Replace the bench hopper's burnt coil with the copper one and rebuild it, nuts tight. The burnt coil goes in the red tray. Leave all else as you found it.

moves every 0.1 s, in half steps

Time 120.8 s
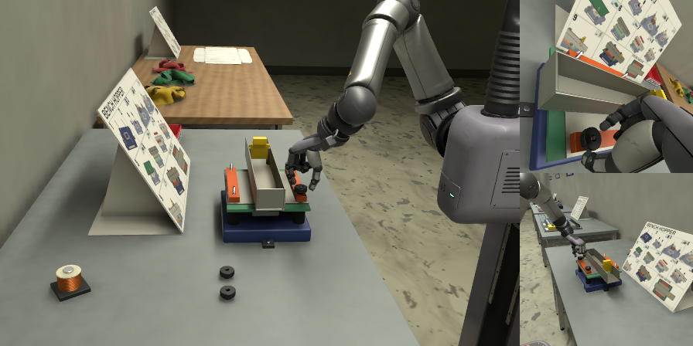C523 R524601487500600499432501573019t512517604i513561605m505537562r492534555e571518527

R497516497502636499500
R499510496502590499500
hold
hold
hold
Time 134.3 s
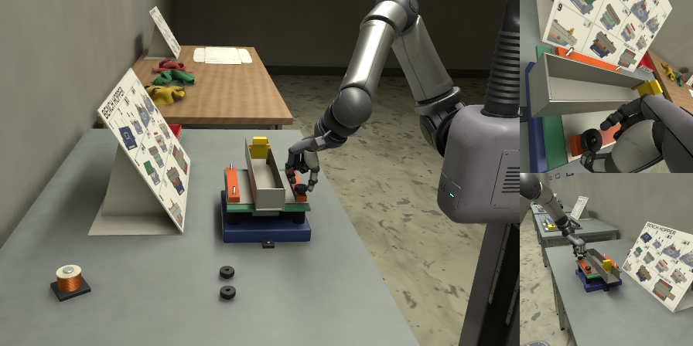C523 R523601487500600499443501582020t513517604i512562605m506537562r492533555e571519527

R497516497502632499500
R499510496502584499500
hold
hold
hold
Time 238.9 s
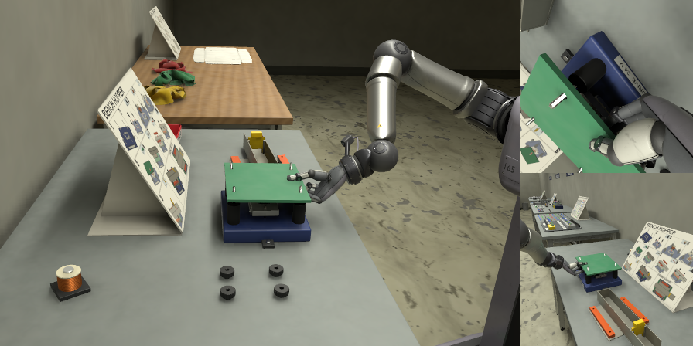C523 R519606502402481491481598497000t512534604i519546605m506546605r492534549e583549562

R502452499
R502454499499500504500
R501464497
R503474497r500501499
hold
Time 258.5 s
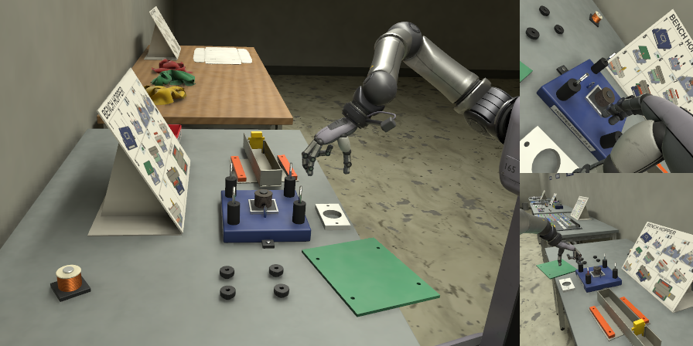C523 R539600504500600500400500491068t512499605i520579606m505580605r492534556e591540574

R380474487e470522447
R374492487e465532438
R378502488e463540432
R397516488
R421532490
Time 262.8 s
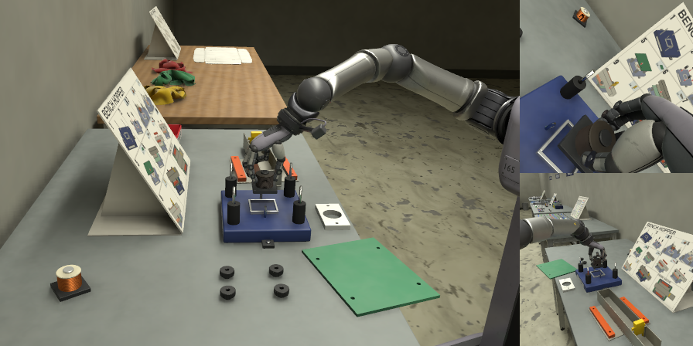C523 R505602501500600500400500491030t513517604i520560605m504560605r492534550e581551557

R525410504r500500498e516468516
R540412508r500501498
R561414513
R582416517
R593422520
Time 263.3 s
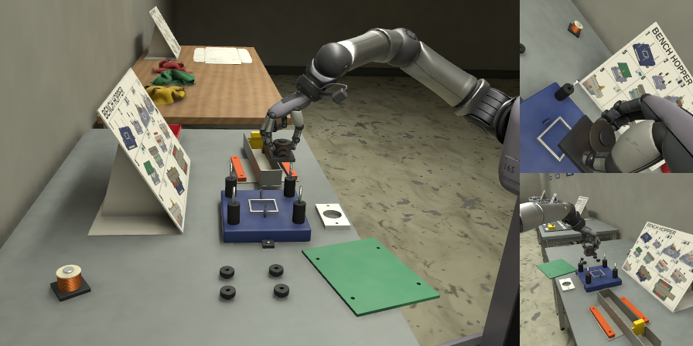C523 R516585503500600500400500491030t513517604i521560605m504560605r492535548e586542563

R595428519r500501499e540460558
R580442518
R561454511
R538472506
hold
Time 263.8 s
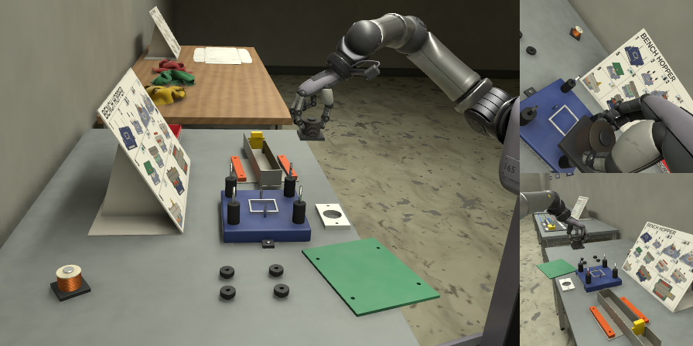C523 R529575506500600500400500491030t513517604i521560605m504560605r492536547e593536572

hold
hold
hold
B502499499
B509495495
B518488490
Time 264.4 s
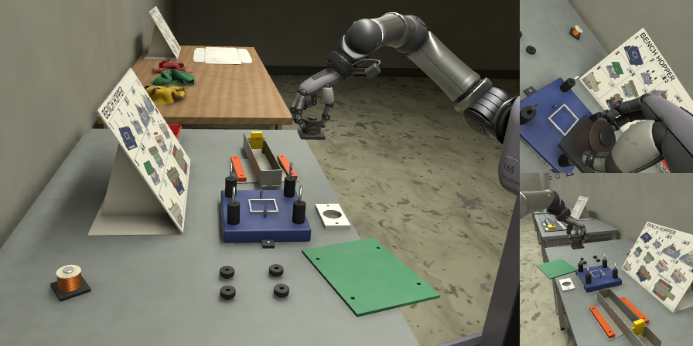C523 R529575507500600500400500491030t513517604i521560605m504560605r492536547e592535573

B527482485
B535476480
B542472476
B548468473
B552465470
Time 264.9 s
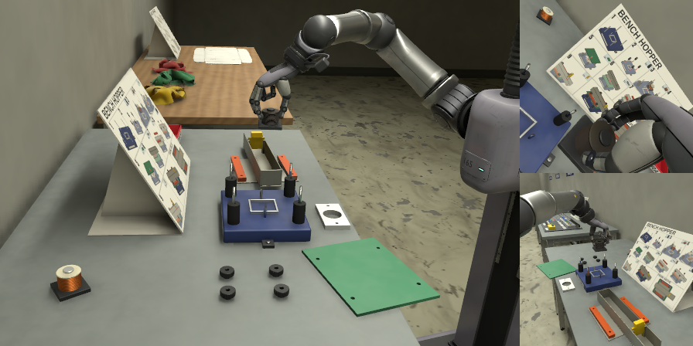C523 R504575524500600500400500499030t513517604i521560605m504560605r492536547e574535585

B555462468
B556462468
B556462468
B553464469
B550466471
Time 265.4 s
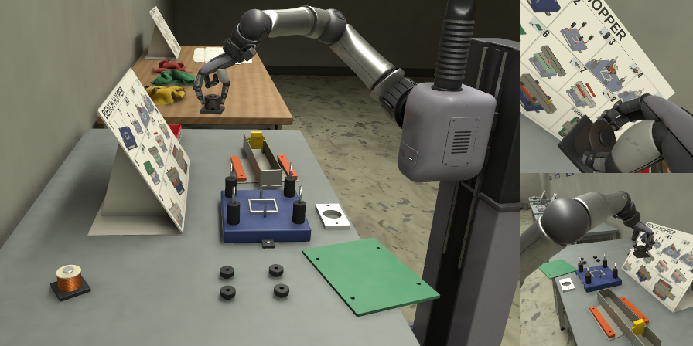C523 R473575550500600500400500510030t513517604i521560605m504560605r492536547e547535605

B545470475
B538474478
B530480482
B522486487
B513492493
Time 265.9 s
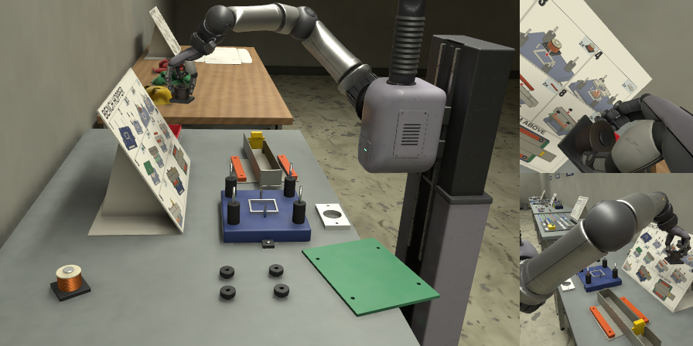C523 R451575574500600500402500518030t513517604i521560605m504560605r492536547e532535620

hold
hold
hold
hold
hold
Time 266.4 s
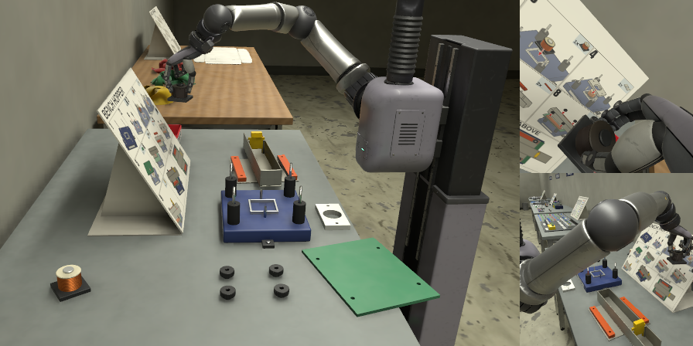C523 R451575575500600500402500519030t513517604i521560605m504560605r492536547e530535621

R492506515500498500500
R484514533500494500500
R468530561500490500500
R456542582500486500500
R446550598501484502500
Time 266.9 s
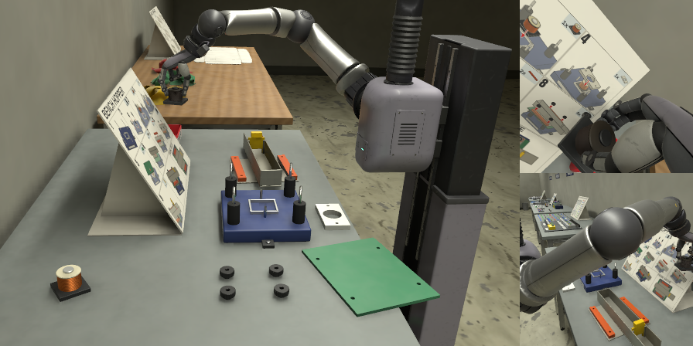C523 R445580583501600500401501514030t513517604i521560605m504560605r492536547e530539625

R444554603501482502500e490556539
R442556606501482502500
R443556607500482500500
R441556608500482500500
R442556606501482502500t503535485i497480493
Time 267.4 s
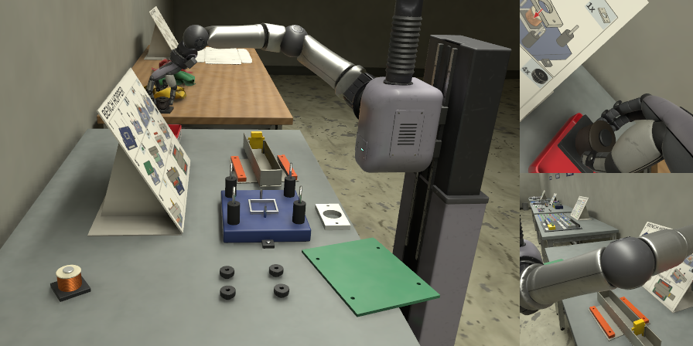C523 R433592606501600500400501501030t513517604i521560605m504560605r492536547e527551631

R447560595501482502500
R456564582501484502500
R470564556
R484558533
R496538512
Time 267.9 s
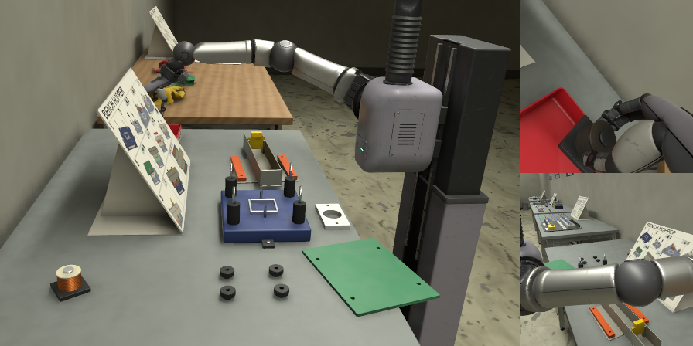C523 R424605621501600500400501491030t512517604i520560605m504560605r492536547e521561629

R501516504
hold
hold
hold
R502510493501500502500
R501524489503500503500
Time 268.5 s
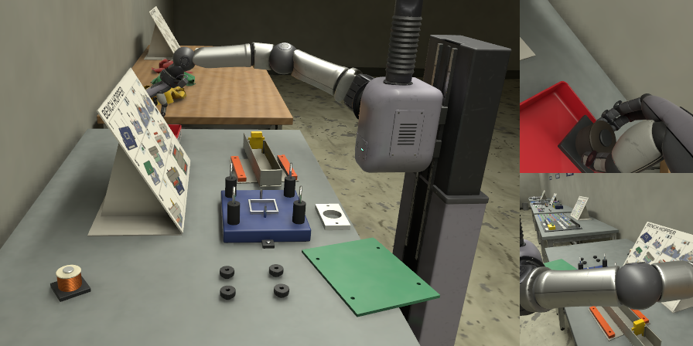C523 R423609622500600500400500491030t512517604i520560605m504560605r492536547e521562630

R501540491e496520506
R501544496
R503542497
R503532497
R503526497
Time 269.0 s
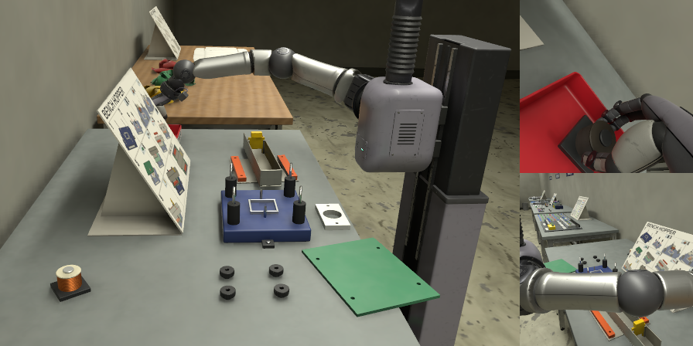C523 R423618621499600501400499491030t512517604i520560605m504560605r492536547e521566630

R503522497
hold
R501504497
hold
hold
hold
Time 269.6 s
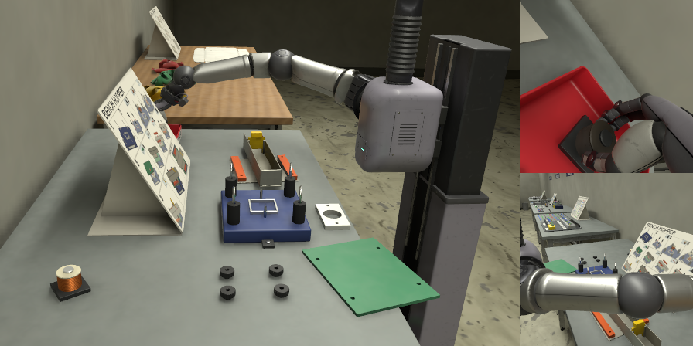C523 R423622621499600501400499491030t512517604i520560605m504560605r492536547e520567630

R502498499t501519496i498489498m501491497
Rt500501500i500500501m500499500
Rt500499500i500502500m500501500
Rt500498500i500503500m499503500
Rt500497499i500503499m500504499
Rt500493499i500507499m500508499r500499502
Rt500490500i500509500m501509500r500499504
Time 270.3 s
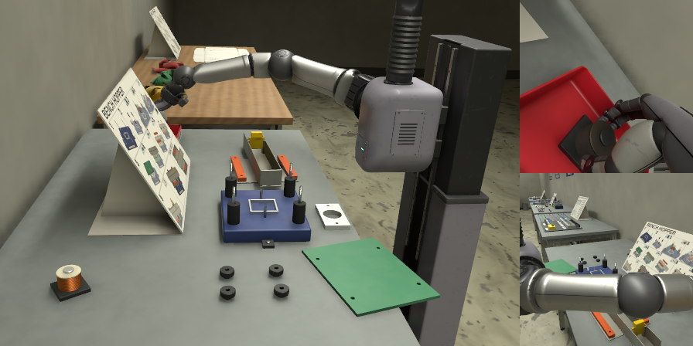C523 R423622621499600501400499491040t512512604i520565605m504565605r492536547e520567630

Rt501493500r500499504
Rt501497500r500499505
Rt501500500r500499504
R503486497r500499504
R503466497t500501501
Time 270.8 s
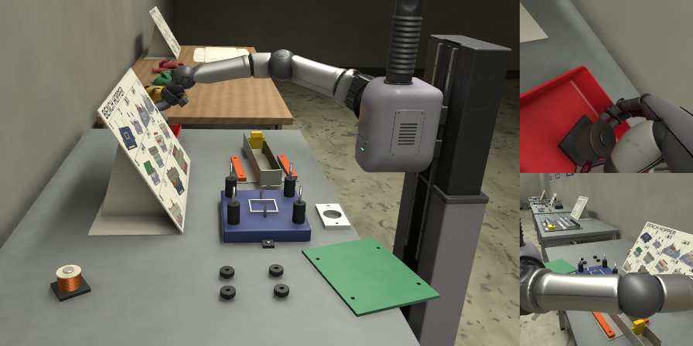C523 R423622621499600501400499491053t513506604i520572606m505572605r492534554e520567630

R503434497
R503404497
R516388492
R539384483
R567394474e556452542
